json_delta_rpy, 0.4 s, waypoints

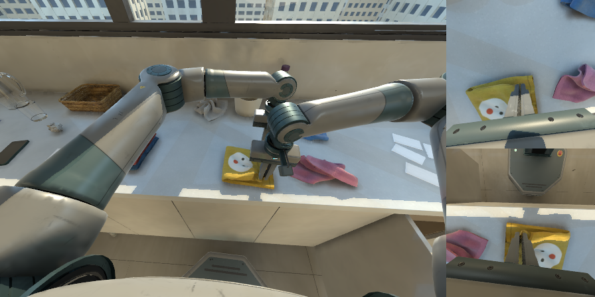R 438 -109 54, 11 -1 -99, 8 100 0, 8. L 567 -121 54, -10 1 -99, -8 -100 0, 4. Base. Head 6 47. Camera 135 7 516, 67 7 -74, 10 -99 0

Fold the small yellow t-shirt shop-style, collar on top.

{"right": {"position": {"x": -4.2, "y": -8.8, "z": 18.3}, "rotation": {"roll": 0.1, "pitch": 0.1, "yaw": 0.0}, "grip": 0.05}, "left": {"position": {"x": 2.7, "y": -6.9, "z": 18.4}, "grip": 0.04}}
